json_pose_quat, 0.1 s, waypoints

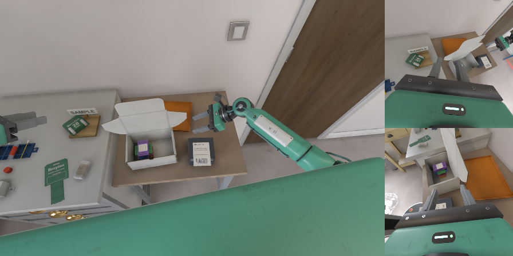R 543 -115 187, 16 84 -52, 98 -20 -1, 58. L 507 362 414, 63 -51 -59, -58 -81 8, 36. Base. Head -11 57. Camera 122 -13 837, 53 -11 -84, -20 -98 0
{"right": {"position": [0.543, -0.115, 0.187], "rotation": [0.313, -0.678, -0.549, -0.375], "gripper": 0.058}, "left": {"position": [0.507, 0.362, 0.414], "rotation": [0.171, 0.855, -0.255, 0.418], "gripper": 0.036}, "base": [0.000, 0.000, 0.000], "head": [-0.201, 1.001]}

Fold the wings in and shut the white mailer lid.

{"right": {"position": [0.634, -0.096, 0.193], "rotation": [0.349, -0.628, -0.588, -0.373]}, "left": {"position": [0.549, 0.307, 0.368], "rotation": [0.234, 0.796, -0.388, 0.402]}, "head": [-0.187, 0.995]}
